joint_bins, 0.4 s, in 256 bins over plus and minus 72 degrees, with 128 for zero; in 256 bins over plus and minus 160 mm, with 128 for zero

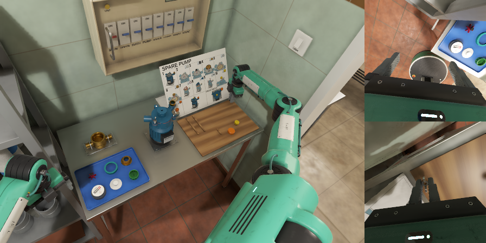R joints 57 77 -70 47 -87 76 -85, 470 -842 41, 1 0 -100, -81 59 -1, 14. L joints 86 36 -81 97 -92 97 -119, 609 155 205, 0 0 -100, 0 -100 0, 110. Torso joints 630. Base. Camera 155 158 996, 34 -54 -77, -78 -62 9

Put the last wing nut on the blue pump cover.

134 132 130 155 121 136 111 0 128 128 128 128 128 128 128 255 128 128 128 128
